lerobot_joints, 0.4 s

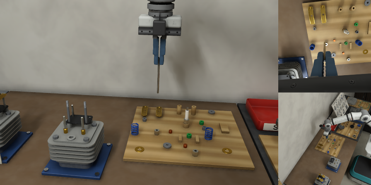R joints -30 39 70 0 71 30, 614 325 225, 0 0 -100, 1 -100 0, 4. Torso joints 534. Base. Camera -137 285 450, 91 12 -40, 13 -99 0
{"j1.pos": -30.4, "j2.pos": 38.8, "j3.pos": 70.2, "j4.pos": 0.0, "j5.pos": 70.9, "j6.pos": 30.1, "grip.pos": 4, "t1.pos": 534.4, "forward.pos": 0.0, "left.pos": 0.0, "turn_left.pos": 0.0}

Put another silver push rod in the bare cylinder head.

{"j1.pos": -40.7, "j2.pos": 37.1, "j3.pos": 71.9, "j4.pos": 0.2, "j5.pos": 70.9, "j6.pos": 40.2, "grip.pos": 0, "t1.pos": 534.4, "forward.pos": -0.2, "left.pos": 0.0, "turn_left.pos": 0.0}
